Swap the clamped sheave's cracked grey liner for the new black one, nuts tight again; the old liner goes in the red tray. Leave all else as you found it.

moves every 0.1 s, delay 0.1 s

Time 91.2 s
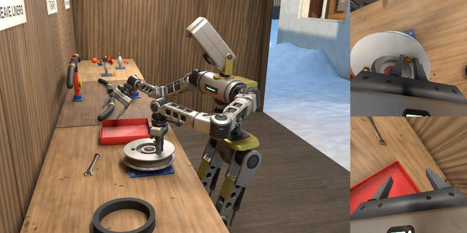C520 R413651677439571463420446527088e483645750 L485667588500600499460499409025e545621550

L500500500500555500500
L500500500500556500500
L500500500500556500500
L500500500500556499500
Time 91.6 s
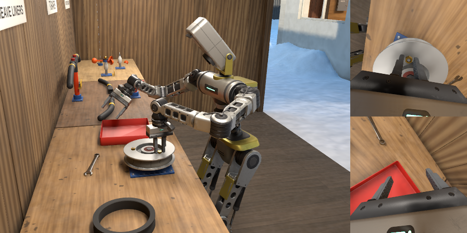C520 R413651677439571463420446527088e483645750 L485667588499600500405499469025e546620550

L500500500500556499500
L500500500500555500500
L500500500500555500500
L500500500500556500500
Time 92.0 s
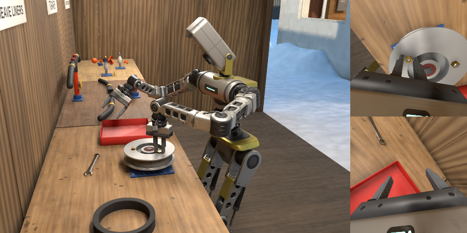C520 R413651677439571463420446527088e483645750 L485667588500600500413500549025e546619550

L499500500500555500500
L500500500500550500500
L500500500500542500500
L500500500499525500500
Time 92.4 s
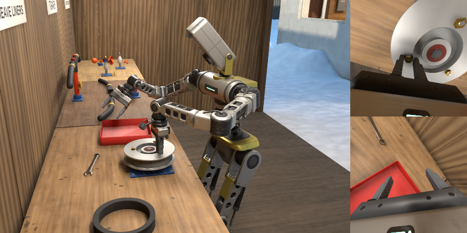C520 R413651677439571463420446527088e483645750 L485667588500600500473500596025e546618550

hold
L500500500
L500500500500500500483
hold
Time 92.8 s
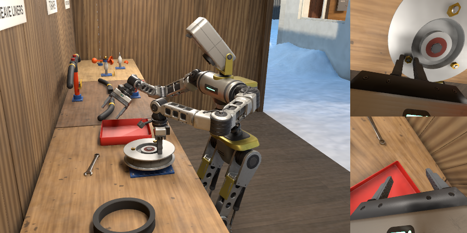C520 R413651677439571463420446527088e483645750 L485667588500600499487501599025e546617550

hold
hold
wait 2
L500500500501482500500
L500500500501464500500
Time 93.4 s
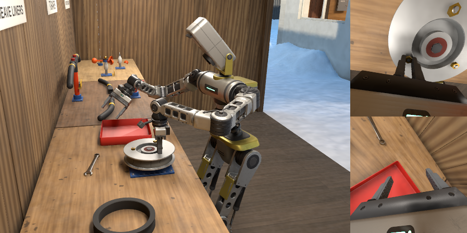C520 R413651677439571463420446527088e483645750 L485667588500600499484501599016e546617550

L500500500500453500500
L500500500500447500500
L500500500500445501500
L500500500500445501500e500500500
